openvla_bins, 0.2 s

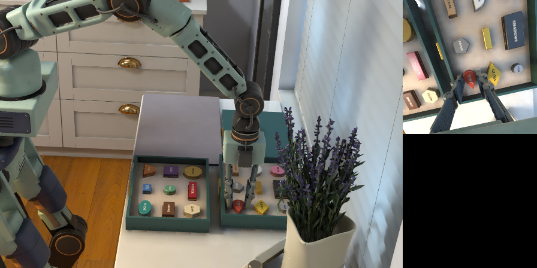R 93 162 1643, -5 86 51, 100 3 4, 31. Base. Camera 1015, 5 -86 -51

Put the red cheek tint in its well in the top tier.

128 128 128 128 128 128 85 128 128 128
